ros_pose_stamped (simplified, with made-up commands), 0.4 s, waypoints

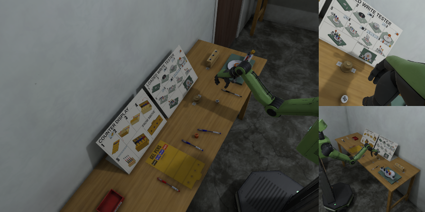R 658 -147 163, 0 0 -100, 100 2 0, 40, tips 15 19 125, 23 74 126, 6 74 125, -10 40 66. Base. Camera 168 736 1294, 48 -36 -80, -71 -70 -11
pose: {position: {x: 0.6577, y: -0.1471, z: 0.1629}, orientation: {x: 0.699, y: 0.715, z: 0.001, w: 0.002}}
gripper: {position: 0.0400}
thumb: {thumb_x: 0.0152, thumb_y: 0.0192, thumb_z: 0.1247}
index: {index_x: 0.0234, index_y: 0.0743, index_z: 0.1257}
middle: {middle_x: 0.0062, middle_y: 0.0741, middle_z: 0.1251}
ring: {ring_x: -0.0099, ring_y: 0.0402, ring_z: 0.0658}
base: {forward: 0.0000, left: 0.0000, turn_left: 0.000}

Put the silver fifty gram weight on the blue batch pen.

pose: {position: {x: 0.6574, y: -0.1222, z: 0.0503}, orientation: {x: 0.676, y: 0.737, z: 0.001, w: 0.002}}
gripper: {position: 0.0401}
thumb: {thumb_x: 0.0153, thumb_y: 0.0190, thumb_z: 0.1248}
middle: {middle_x: 0.0062, middle_y: 0.0742, middle_z: 0.1251}
ring: {ring_x: -0.0099, ring_y: 0.0402, ring_z: 0.0659}
